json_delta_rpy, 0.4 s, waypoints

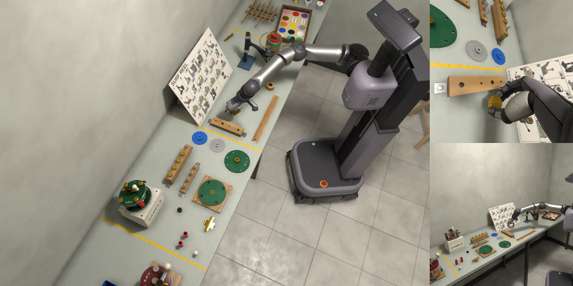R 653 -20 90, -16 -13 -98, 98 8 -17, 21, tips 13 23 104, 19 57 105, 5 56 105, -8 36 47. Base. Camera 829 961 1515, -4 -50 -87, -100 8 0

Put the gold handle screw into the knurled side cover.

{"arm": {"position": {"x": -67.7, "y": -87.3, "z": 9.1}, "rotation": {"roll": -14.4, "pitch": 23.9, "yaw": 8.7}, "grip": 0.08, "thumb": {"thumb_x": 1.0, "thumb_y": 16.0, "thumb_z": -5.0}, "index": {"index_x": -0.9, "index_y": -7.9, "index_z": -2.0}, "middle": {"middle_x": 0.0, "middle_y": -6.5, "middle_z": -1.9}, "ring": {"ring_x": 0.0, "ring_y": 0.0, "ring_z": -0.1}}, "base": {"forward": 0.0, "left": 0.1, "turn_left": 0.0}}
